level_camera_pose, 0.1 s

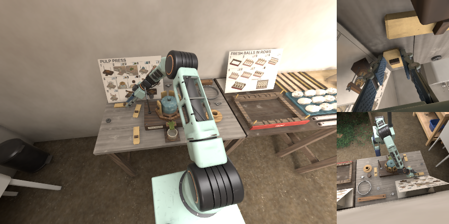R -288 644 608, -69 72 -7, 11 1 -99, 35. Base. Camera 668, 0 78 63, 100 0 0
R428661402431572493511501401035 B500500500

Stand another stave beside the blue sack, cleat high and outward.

R428659402431572493511501401027
